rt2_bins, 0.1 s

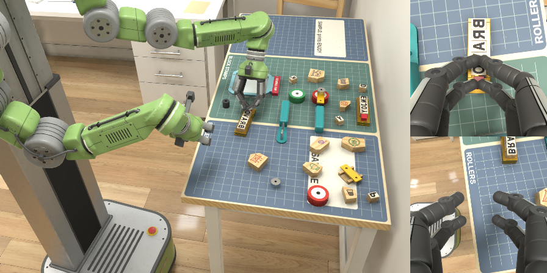R 419 60 117, 1 62 -79, 100 0 1, 36, tips 18 -26 146, 18 27 146, -18 27 147, -18 -26 146. L 506 302 49, 0 -50 -87, -100 2 -1, 0, tips 18 7 147, 18 -6 147, -18 -7 145, -18 6 145. Base. Camera 776 -738 916, -28 68 -68, 94 33 -6

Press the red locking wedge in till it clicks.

0 129 128 128 128 128 128 182 128 128 128 128 128 128 128 128 128 128 128 128 129 129 135 128 128 128 233 128 137 129 128 118 129 128 119 129 128 138 129 128 128 128
